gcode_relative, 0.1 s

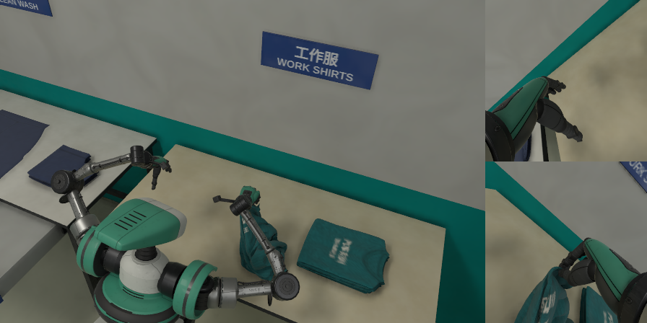R 549 -187 1039, 33 6 -94, 93 15 34, 0, tips 16 36 125, 21 49 125, 8 51 126, -13 48 122, -28 49 109. L 447 161 1124, 0 0 -100, -100 0 0, 96, tips 15 12 123, 21 -106 124, 4 -106 125, -13 -107 122, -28 -104 102. Base. Camera -613 -664 2336, 70 30 -65, 41 -91 2

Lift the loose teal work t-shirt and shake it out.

T1 G91 G1 X0.7 Y0.6 Z3.6 A0.0 B-0.4 C0.3 S0.0
